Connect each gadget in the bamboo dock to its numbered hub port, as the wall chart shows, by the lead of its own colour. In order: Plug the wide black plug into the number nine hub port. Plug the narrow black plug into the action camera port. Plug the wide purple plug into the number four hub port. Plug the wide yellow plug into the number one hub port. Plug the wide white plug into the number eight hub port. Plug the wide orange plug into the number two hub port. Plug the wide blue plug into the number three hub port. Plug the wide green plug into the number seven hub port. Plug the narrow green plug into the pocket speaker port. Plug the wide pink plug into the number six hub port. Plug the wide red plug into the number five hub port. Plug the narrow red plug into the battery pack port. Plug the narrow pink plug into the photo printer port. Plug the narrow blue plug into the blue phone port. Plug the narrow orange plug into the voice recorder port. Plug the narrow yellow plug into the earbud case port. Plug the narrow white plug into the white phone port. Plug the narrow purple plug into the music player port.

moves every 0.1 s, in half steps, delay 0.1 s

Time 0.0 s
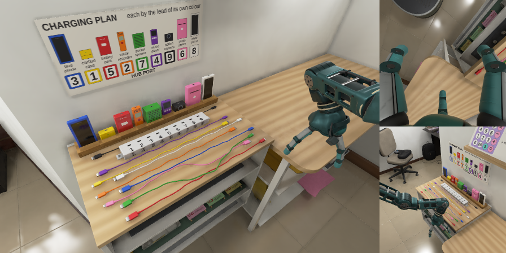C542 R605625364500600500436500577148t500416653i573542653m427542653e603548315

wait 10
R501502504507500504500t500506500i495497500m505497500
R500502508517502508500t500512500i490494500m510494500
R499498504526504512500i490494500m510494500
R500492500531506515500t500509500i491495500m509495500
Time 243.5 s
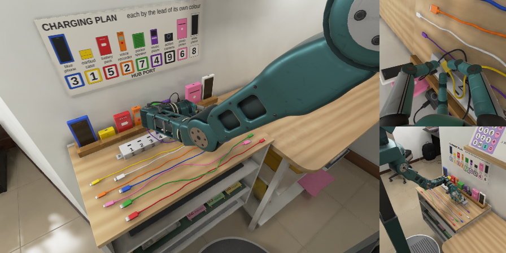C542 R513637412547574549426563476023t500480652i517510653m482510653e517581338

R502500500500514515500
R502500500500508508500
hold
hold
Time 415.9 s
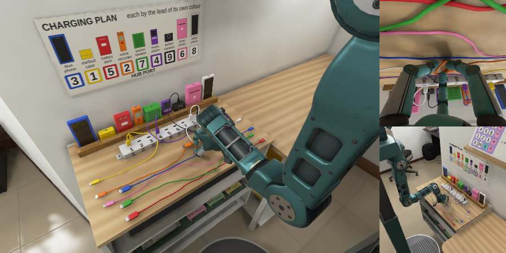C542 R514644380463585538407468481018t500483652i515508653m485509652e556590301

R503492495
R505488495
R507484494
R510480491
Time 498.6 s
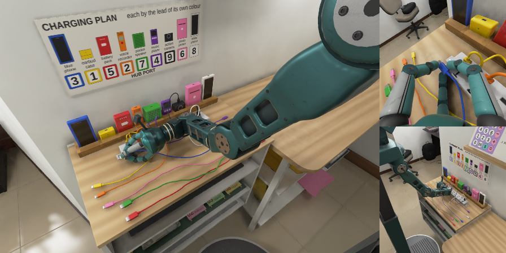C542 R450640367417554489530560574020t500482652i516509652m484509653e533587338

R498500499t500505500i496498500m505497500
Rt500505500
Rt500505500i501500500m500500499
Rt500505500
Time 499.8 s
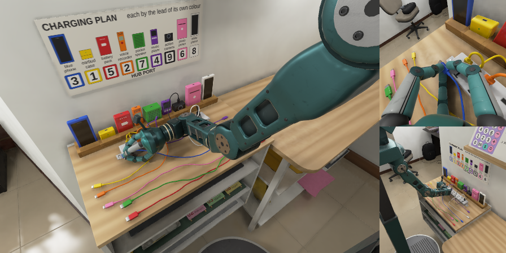C542 R449640367417554489530560574009t500494651i514508652m486508652e533587337

Ri489494495m511494495
Rt500506498i488493494m512493494
Rt500506497i487492493m513493493
Rt500507496i486492492m514492492
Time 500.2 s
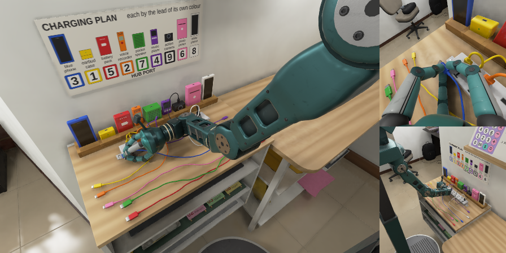C542 R449640367417554489530560574008t500495651i514508652m487508652e533587337

R500500498t500508496i485491491m515491492
R501496498t500508496i484491491m516491491
R503494495i482490490m517490490
R504492493t500508495i481489489m518490489
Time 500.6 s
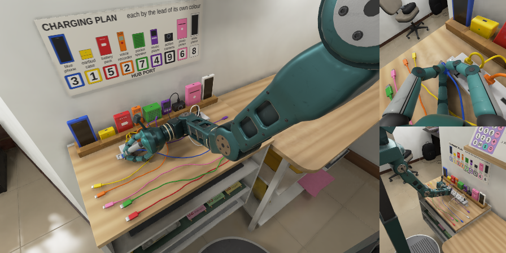C542 R450639367417554490530560574006t500497650i514508652m487507652e533588337

R504492493t500509495i480489488m519489488
R503492495t500509494i479489487m520489487
Rt500510494i478488486m522488486
Ri477488485m523488485
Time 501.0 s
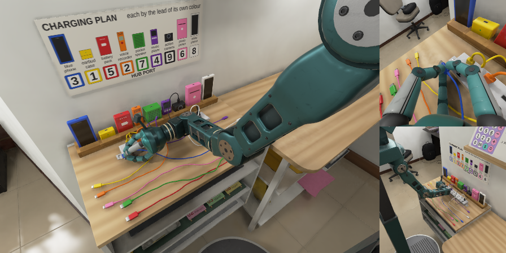C542 R450638366417554489530560574005t500498650i514508652m487507652e535589334

Rt500510494i476487484m524487484
Rt500511493i475487483m524487483
Ri474486482m525486482
Rt500512493i473486481m526486481
Rt500512492i472485480m527486480
Rt500513492i471485479m528485479
Ri470485478m529485479
R500502502505500505500t500514491i469484477m530484477
R500502502512502507500i468484476m531484476
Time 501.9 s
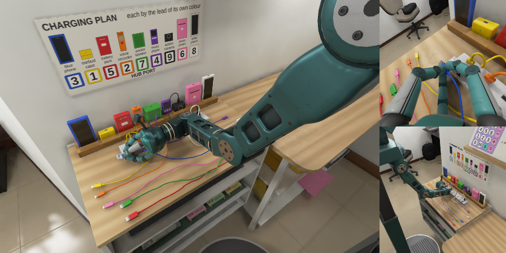C542 R450638366417554489530560574004t500498649i513508652m488507652e535589334

R500502502513502509500t500515490i468483474m532484475
R500504502513502509500i467483474m533483474
R499506504t500516490i466483473m533483473
R499506504502500501500i466483472m534483472
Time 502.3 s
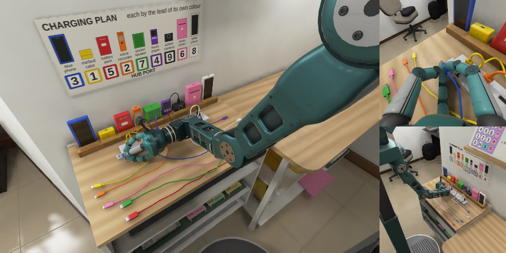C542 R450639366413549495527555579004t500499649i513508652m488507652e536590333

R497504505i466483472m534483472
Rt500515490i466483472m534483472
Ri465483472m534483472
R500502500i465483472m534483472
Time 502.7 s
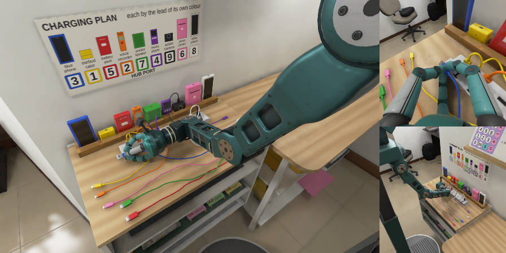C542 R450639367413549496527554580004t500499649i513508652m488507651e535589334

Ri465483472m534483472
Rt500514490i465484472m534484472
Rt500511493i472487480m528487480
Rt500504498i490495495m510495495
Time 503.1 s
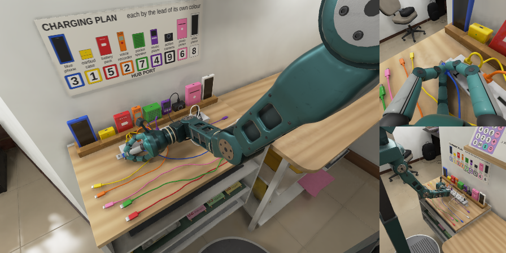C542 R450640367413549496527554580004t500499649i513508652m488507651e535589335

R499502502t500499500i501500500m499500500
Rt500499500
R497504503t500498500i501501500m499501500
R497504503
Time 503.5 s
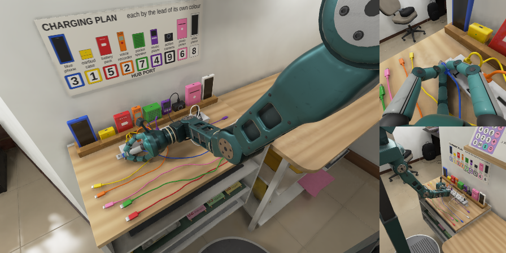C542 R450640367413549496526554580008t500497650i515509653m486508652e535589335

hold
Rt500499500i500500499m500500499
Rt500499500
hold
hold
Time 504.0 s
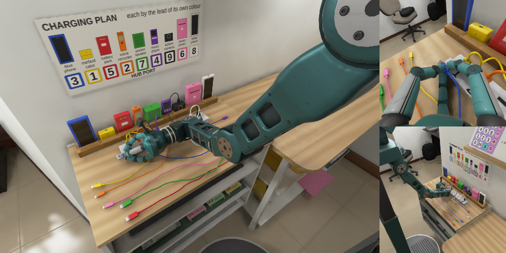C542 R450640368413549496526554580010t500496649i516509652m485509652e534589335

hold
Rt500490501i503502500m497502500
Rt500485502m496502500
Rt500484503m496502501
Rt500493502i500500501m499500501
Rt500500501i498499501
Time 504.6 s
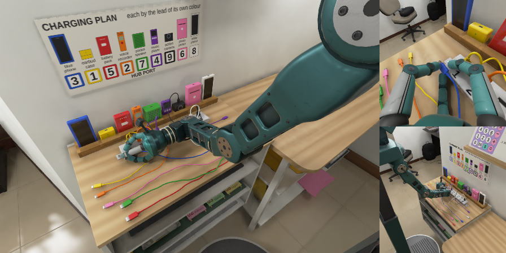C542 R449640368413549496527554580024t500481652i519511652m482510652e534588336

Ri497498501
Ri497498500
hold
hold
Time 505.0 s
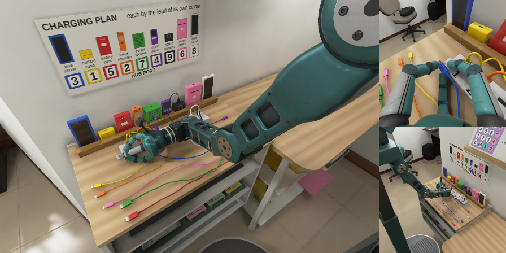C542 R450640368413549496527554580021t500482652i516509653m482510652e534588336

hold
R500500498
R498500499
hold
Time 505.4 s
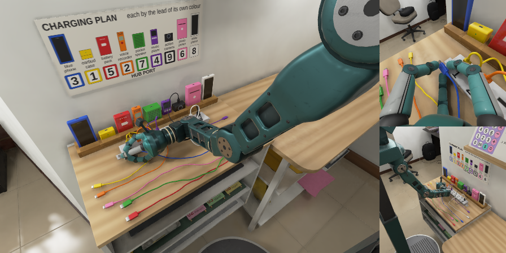C542 R449640368413549496527554580021t500482652i515509653m482510652e534588335

hold
hold
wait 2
R500502500t500504500i495497500m504498500
hold
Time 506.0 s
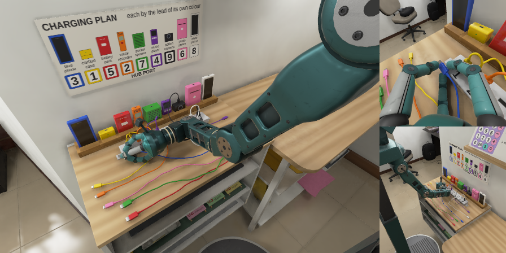C542 R449640367413549496527554580021t500482652i515509653m482510652e534588336

Rt500504500m504498500
Rt500504500i500500499m500500499
Rt500504500m500500499
Rt500504500
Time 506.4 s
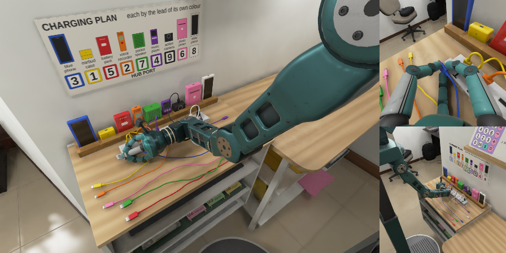C542 R449641367413549496527554580015t500487652i513508654m484509653e534588336

Rt500504500
Rt500505497i491495495m508495496
Rt500514491i479488487m521488488
Rt500523484i469482476m531482477
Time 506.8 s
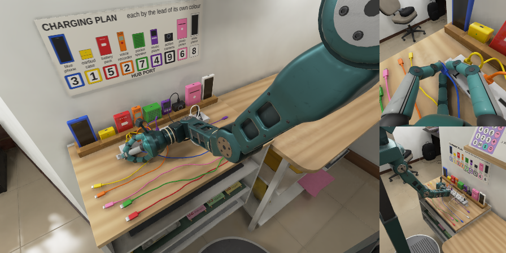C542 R449640367413549496527554580013t500491653i513508652m484509652e534588336

Rt500521485i468482474m531482476
R499502502t500517489i468482474m531482476
Ri468482474
Rt500515490i468482474
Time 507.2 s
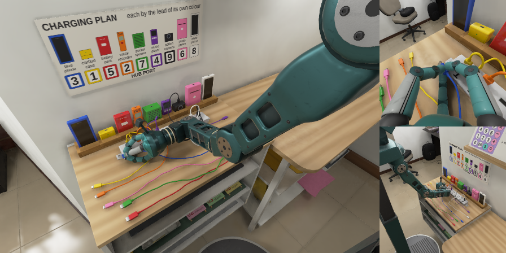C542 R449640367413549495526554580005t500497648i512507651m486508651e534588336

Ri468483474m532483475
Ri468483474m532483475
Ri468483474m532483475
Ri467483474m532483475
R499502502t500515491i467483474m532484475
R500498500i467483474m532484475
R501496498t500514491i467484473m533484475
R503494495i467484473m533484475
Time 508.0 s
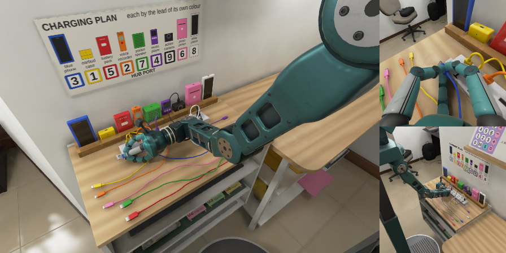C542 R449640367413549496527554580005t500497648i511507651m486508651e534589335

R504492493i467484473m533484474
R506490492i467484473m533484474
Ri466484473m534485474
R501498498i466485473m534485474
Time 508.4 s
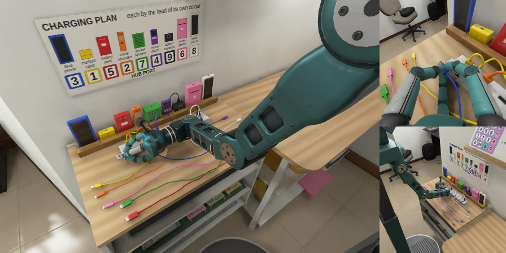C542 R450638366413549496527554580005t500497648i511507651m486508651e536590332

Rt500513492i466485473m534485474
Ri466485473m534485474
Ri466485473m534485474
Ri466485472m534485473
Rt500512492i465485472m535485473
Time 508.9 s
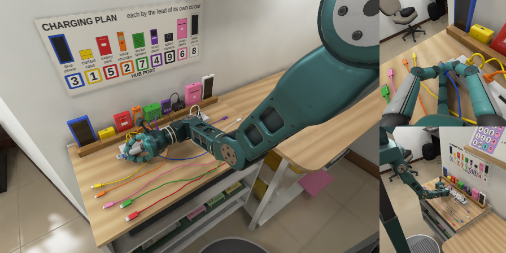C542 R450638366413549496527554580005t500497648i511507651m486508651e536590332

Ri465485472m535485473
Ri465485471m535485473
R500494500i465485472m535485473
R500480500t500511493i465485471m535485473e501482498
R500468500i465485471m535485472e498464500
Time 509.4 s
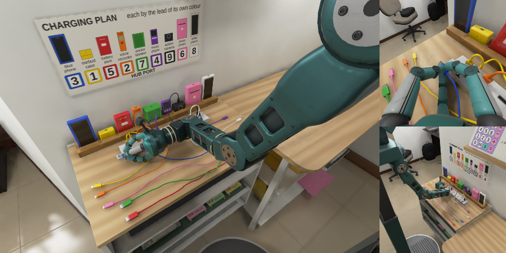C542 R450637366413549496527554580005t500497648i511507651m486508651e537590332

R500464500i464485471m535486472e499458502
R500474500i464485471m536486472e500470500
R500488500i465486472m535486473e500486500
Rt500510494i465486472m535486473
